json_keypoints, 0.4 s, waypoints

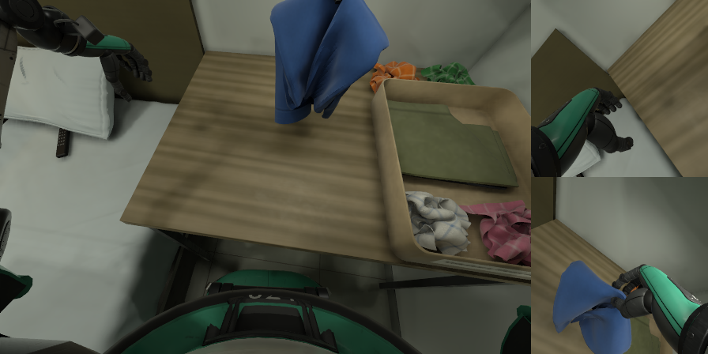R 579 -104 1106, -4 0 -100, 99 -10 -4, 2, tips 19 40 123, 30 57 126, 3 58 126, -13 53 123, -27 52 110. L 563 335 930, -1 0 -100, -97 26 1, 62, tips 15 -8 125, 21 -85 125, 4 -86 126, -12 -86 122, -27 -88 110. Base. Head 2 52. Camera 138 3 1254, 49 3 -87, 4 -100 -1
{"right": {"points": [583.3, -104.4, 1225.9, 567.7, -102.9, 1106.5, 589.3, -105.1, 1105.6], "thumb": [19.3, 40.4, 123.0], "index": [30.2, 56.6, 125.5], "middle": [3.1, 57.8, 125.7], "ring": [-12.8, 52.6, 122.5], "little": [-27.2, 52.2, 109.6]}, "left": {"points": [564.2, 334.2, 1049.6, 523.4, 345.4, 930.0, 602.9, 324.0, 929.2], "thumb": [14.7, -8.2, 124.5], "index": [21.1, -85.3, 125.5], "middle": [3.7, -85.8, 125.6], "ring": [-12.4, -86.2, 121.7], "little": [-27.3, -88.1, 109.6]}, "base": [0.0, 0.0, 0.000], "head": [0.041, 0.904]}

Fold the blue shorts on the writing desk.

{"right": {"points": [586.0, -94.6, 1220.0, 571.7, -92.8, 1100.4, 592.5, -94.9, 1099.7], "thumb": [20.6, 73.0, 105.4], "index": [19.9, 37.6, 116.9], "middle": [4.6, 47.7, 120.4], "ring": [-12.1, 51.4, 121.8], "little": [-27.3, 53.0, 109.6]}, "left": {"points": [564.3, 334.6, 1049.6, 523.4, 345.9, 929.9, 602.9, 323.5, 929.2], "thumb": [14.8, -8.7, 124.5], "index": [21.1, -85.5, 125.5], "middle": [3.7, -86.0, 125.6], "ring": [-12.4, -86.5, 121.7], "little": [-27.2, -88.1, 109.6]}, "base": [0.0, 0.3, 0.000]}
